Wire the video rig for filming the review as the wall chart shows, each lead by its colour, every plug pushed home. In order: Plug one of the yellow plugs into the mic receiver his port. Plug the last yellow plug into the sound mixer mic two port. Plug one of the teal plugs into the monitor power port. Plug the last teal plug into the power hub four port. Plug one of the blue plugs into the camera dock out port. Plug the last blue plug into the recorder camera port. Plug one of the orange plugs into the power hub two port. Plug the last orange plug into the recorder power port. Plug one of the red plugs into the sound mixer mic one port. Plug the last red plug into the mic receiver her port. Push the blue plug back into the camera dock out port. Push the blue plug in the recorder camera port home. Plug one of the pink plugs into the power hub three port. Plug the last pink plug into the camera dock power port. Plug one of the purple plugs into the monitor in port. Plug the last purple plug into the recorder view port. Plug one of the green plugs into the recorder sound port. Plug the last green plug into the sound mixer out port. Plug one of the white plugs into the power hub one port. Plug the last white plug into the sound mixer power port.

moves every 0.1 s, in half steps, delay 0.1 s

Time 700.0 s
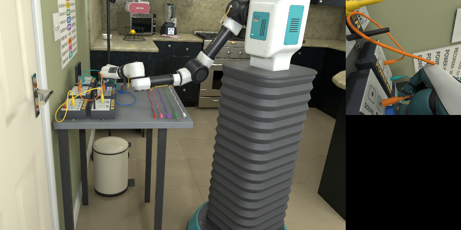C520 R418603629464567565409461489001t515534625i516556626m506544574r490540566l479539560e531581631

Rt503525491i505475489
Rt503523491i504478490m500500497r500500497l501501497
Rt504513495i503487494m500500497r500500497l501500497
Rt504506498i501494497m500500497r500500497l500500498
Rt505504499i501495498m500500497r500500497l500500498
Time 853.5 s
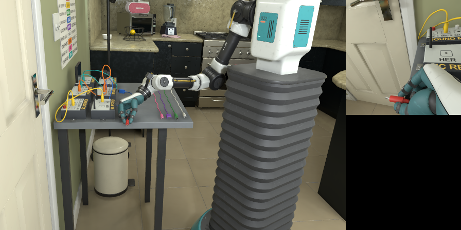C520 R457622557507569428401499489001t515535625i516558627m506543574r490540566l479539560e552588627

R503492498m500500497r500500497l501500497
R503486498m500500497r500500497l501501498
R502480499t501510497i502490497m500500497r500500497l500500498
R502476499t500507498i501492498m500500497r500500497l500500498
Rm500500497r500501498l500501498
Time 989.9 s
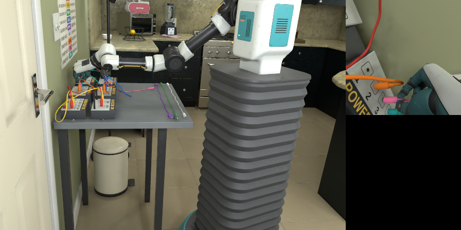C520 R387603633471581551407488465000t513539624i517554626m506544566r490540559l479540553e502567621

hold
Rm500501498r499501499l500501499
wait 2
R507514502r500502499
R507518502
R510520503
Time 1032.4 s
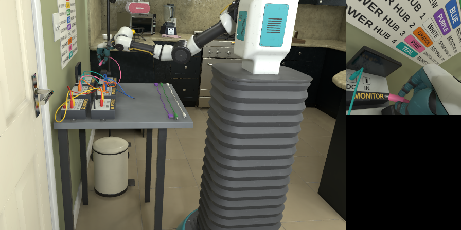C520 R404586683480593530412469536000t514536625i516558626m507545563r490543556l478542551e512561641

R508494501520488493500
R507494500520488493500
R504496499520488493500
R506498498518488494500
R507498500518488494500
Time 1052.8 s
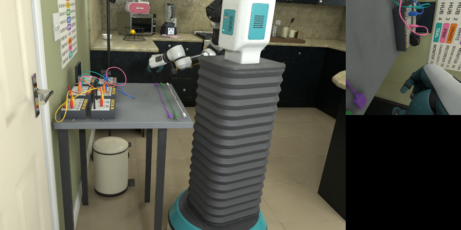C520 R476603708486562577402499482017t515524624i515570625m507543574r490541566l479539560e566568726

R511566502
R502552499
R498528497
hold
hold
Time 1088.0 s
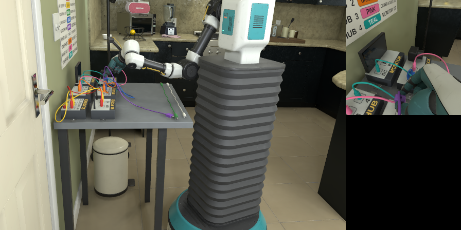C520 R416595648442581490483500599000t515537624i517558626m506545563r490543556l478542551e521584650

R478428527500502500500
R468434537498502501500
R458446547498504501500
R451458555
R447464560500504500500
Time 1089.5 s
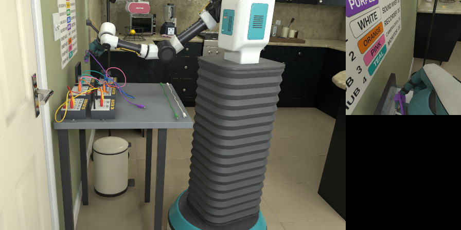C520 R383582679441581493491502600000t514537624i517558626m506545563r490543556l478542551e492565666

R490546503
R493544500
R497540500
R499538498
R500536497
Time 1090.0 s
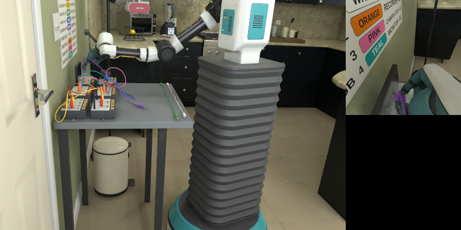C520 R381594680441580493492502600000t514537624i517558626m506545563r490543556l478542551e491564664

R500536497
R502532499
R502518499
hold
R504496499
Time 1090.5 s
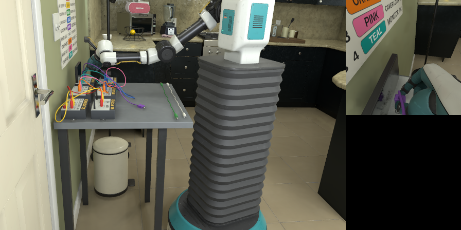C520 R380602680441580493492502600000t514537624i517558626m506545563r490543556l478542551e491564663

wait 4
R503494500
hold
R503494500
hold
hold
R503500500
R503506500498502501500
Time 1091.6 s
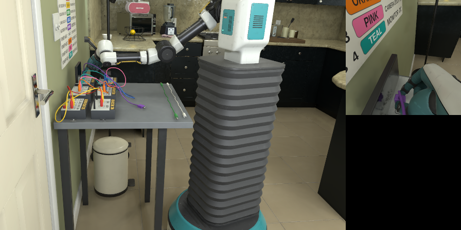C520 R380602680441580493492502600000t514537624i517558626m506545563r490543556l478542551e491564663

R504508499
R503508498497502500500
R503506498
R502506499
R504504499
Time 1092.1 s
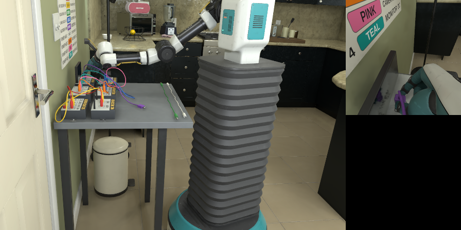C520 R380605680441580493493504600000t514537624i517558626m506545563r490543556l478542551e491564663

R504504499
R506504501
R506506501
hold
hold
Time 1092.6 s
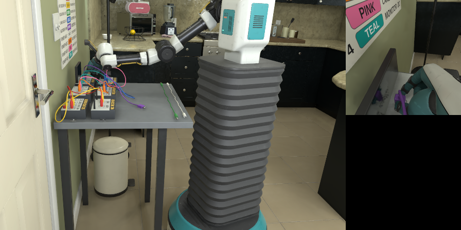C520 R380606680440580493493504600000t515537624i517558626m506545563r490543556l478542551e491564663

hold
Rt504535482i506465480
Rt505536481i507463479
Rt505537480i507463478
hold
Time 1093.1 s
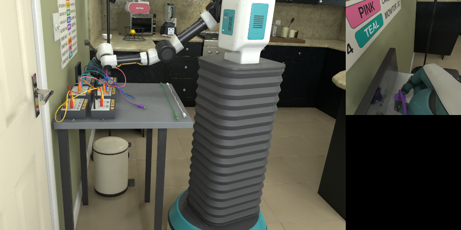C520 R380606680440580493493504600000t515537624i517557626m506545563r490543556l478542551e491564663

hold
R503500500
R502500499
hold
R504504499
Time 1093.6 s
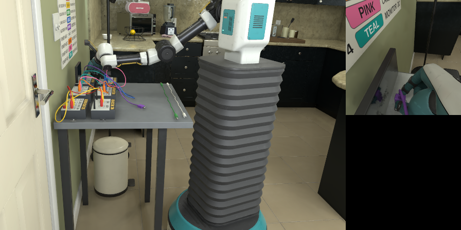C520 R380606680440580493493504600000t515537624i516558626m506545563r490543556l478542551e491564663

R507510500
R510514500
R510518500
R507520500
R506524501
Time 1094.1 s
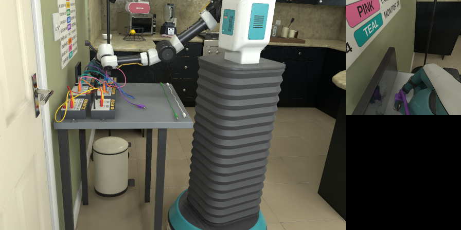C520 R381607680440579493493504600000t515538624i516558626m506545563r490543556l478542551e491564663

R507528500
R507530500
Rt503536481
Rt504536480
hold
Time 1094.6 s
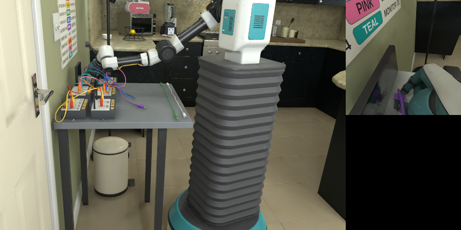C520 R380608680439579493493504600000t516537624i517558626m506545563r490543556l478542551e491564663

hold
R506510501
R500500500
R500498500
hold
hold
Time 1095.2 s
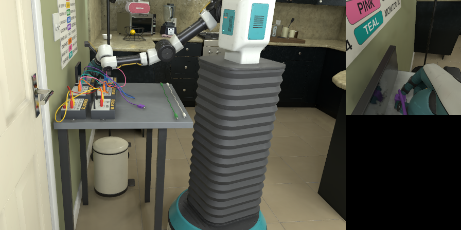C520 R380608680440580493493504600000t514537624i516558626m506545563r490543556l478542551e491563662

Rt504528487i505471485
Rt501510497i501489497
Rt500499500i500501500
Rt500497500i499503500
Rt500496500i500505500
Rt500488500i499512499m500499505r500498504l500499504
Ri499509500m500499504r500499504l500499503
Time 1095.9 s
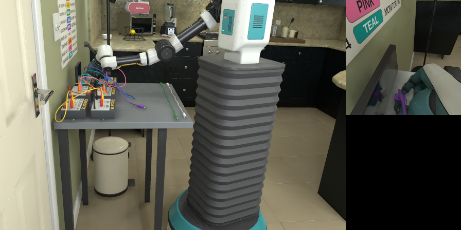C520 R380609680441580493493504600006t514532624i516562626m507545563r490543556l478542551e491563662

Rt501493500m500499508r500498507l501498506
Rt501499500i500501500l500499503
Ri500499500m500501504r500501503l500500503
Rm500500502r500500502l500500502
Rm500500502r500500502l501499502
R504492499l501500501
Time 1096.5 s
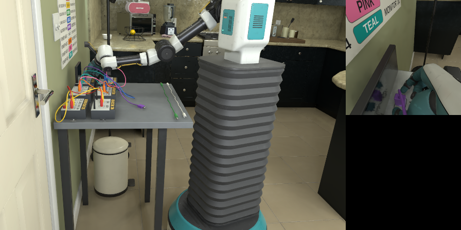C520 R380609680441580493493504600017t515524624i515569626m507543572r490541564l478540558e491563662

R513478500m500500502r500500501l501500501
R521462502
R532444503
R538434504
R538420504
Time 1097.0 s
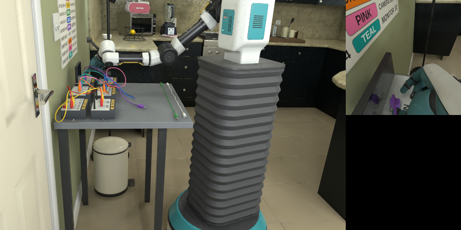C520 R384601681440580493493504600017t515524624i515569626m507543574r490541566l479539559e494567665

R531408501
R522394499500498500500
R515388494499494498500
R522410486497482492500
R535444476496470488500
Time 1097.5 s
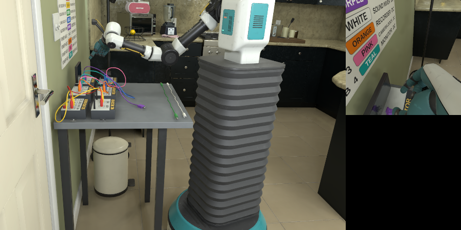C520 R390578680441580491490505599017t515524624i515569626m507543574r490541566l479539559e496569670

R543476475495464486500
R544490472493462488500
R544496472493462488500
R544496469493462488500
R544498469494460489500
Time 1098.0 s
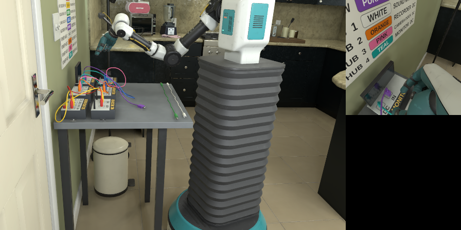C520 R401574673456585471462512592017t515524624i515569626m507543574r490541566l479539559e499571678

R543498470494460489500
R543498470496460491500
R543496470495460494500
R543498470494460495500
R543496470494460495500
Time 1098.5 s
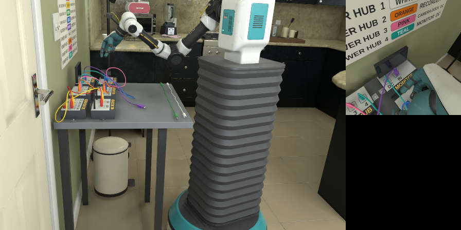C520 R411574665475586456435519573017t515524624i515569626m507543574r490541566l479539559e504573688

R541496471495460496500
R543498470495460496500
R541498469493460498500
R540498470493460500500
R540498470493460500500
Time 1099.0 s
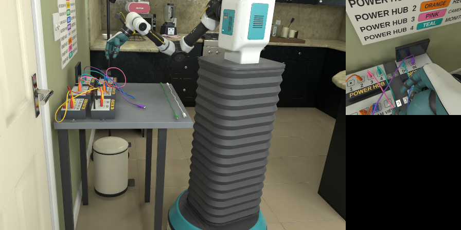C520 R422575658494584446415524547017t515524624i515569626m507543574r490541566l479539559e509570703

R540498470493460500500
R535498471493464500500
R531498474494470502500
R526498481496476501500
R519496486496482501500
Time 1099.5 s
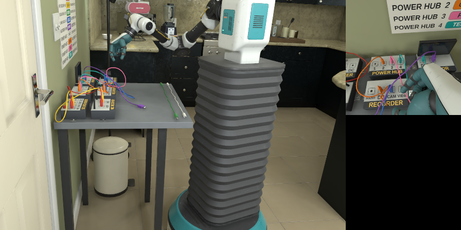C520 R431575651510582443405524518017t515524624i515569626m507543574r490541566l479539559e512564715

R510498490497490500500
hold
R502498496
hold
hold
hold
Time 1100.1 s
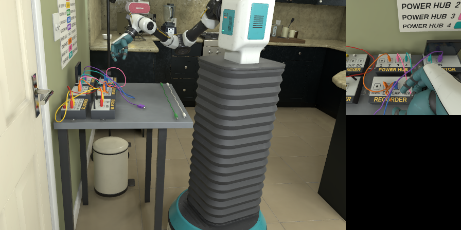C520 R433575650514581442404525511017t515524624i515569626m507543574r490541566l479539559e513561718

hold
R498498497
hold
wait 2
B500500501
B500500511
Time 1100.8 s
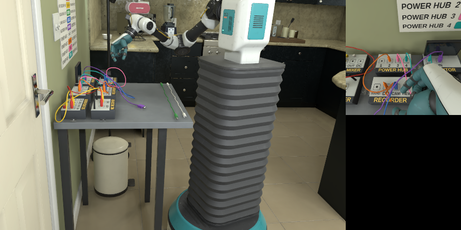C520 R433575650514581442404525512017t515524624i515569626m507543574r490541566l479539559e513562717

B500500529
B499501544
B499501549
B500500541
B500500523
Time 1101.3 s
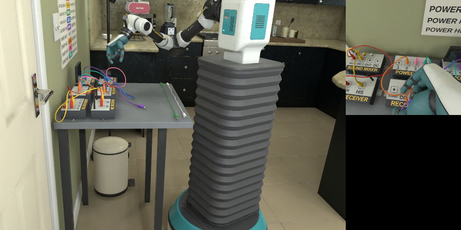C520 R432575631521581445403525500017t515524624i515569626m507543574r490541566l479539559e504562709

hold
hold
hold
hold
hold
